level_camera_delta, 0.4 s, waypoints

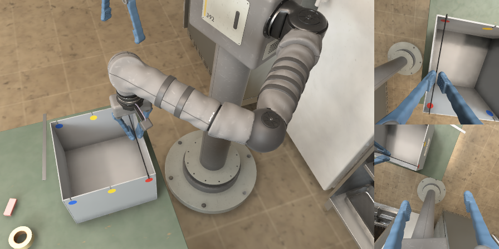R -154 646 794, 0 100 0, -76 0 66, 124. L -112 827 554, 0 100 0, -94 0 -33, 4. Camera 1021, 4 81 58, 100 -4 0

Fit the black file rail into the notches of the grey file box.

L501521500500500500503
